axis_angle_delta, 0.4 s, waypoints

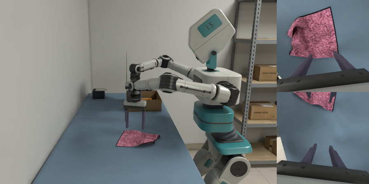R 510 -215 117, -1 0 -100, 98 -22 -1, 52. L 513 8 49, 0 0 -100, 97 -26 0, 89. Base. Camera 527 1413 611, -2 -97 -24, -100 2 0

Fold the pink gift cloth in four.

right position: 1.0 6.4 -0.8; rotation: 0.02 -0.07 -1.00 1.5
left position: 0.4 6.2 3.3; rotation: 0.00 0.00 1.00 8.8; gripper: 8.1
base: 0.0 0.0 0.0
